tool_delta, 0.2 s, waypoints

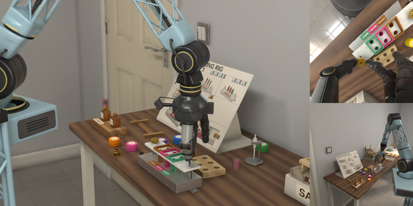R 100 532 1259, 2 100 7, 26 -7 96, 22, tips 0 -24 175, 30 96 176, 0 22 177, -30 94 176. Base. Camera 1452, 0 30 96, 100 0 0

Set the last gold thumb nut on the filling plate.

R499499505500499500485t500507498i500500500m500489497r500500500 B500500500
